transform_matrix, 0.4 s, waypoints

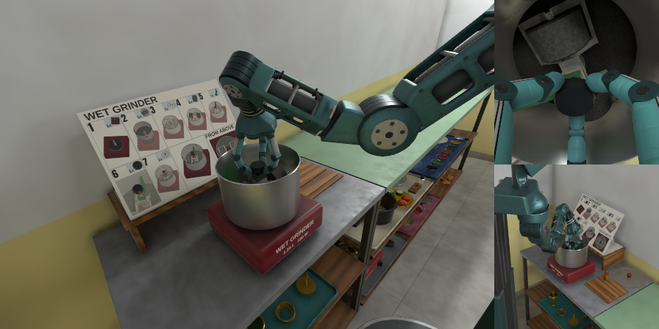R 204 472 214, 0 0 -100, -99 13 0, 33, tips 0 -23 151, 17 10 151, -27 16 152. Base. Camera -311 418 514, 86 15 -49, 10 -99 -12
matrix: -0.134 -0.991 -0.005 0.204 -0.991 0.134 -0.005 0.472 0.005 0.004 -1.000 0.214; gripper: 0.033; thumb: 0.000 -0.023 0.151; index: 0.017 0.010 0.151; middle: -0.027 0.016 0.152
base: 0.000 0.000 0.000

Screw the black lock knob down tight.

matrix: -0.137 -0.991 -0.006 0.204 -0.991 0.137 -0.006 0.473 0.007 0.005 -1.000 0.214; gripper: 0.037; thumb: 0.000 -0.026 0.152; index: 0.020 0.011 0.152; middle: -0.029 0.017 0.152
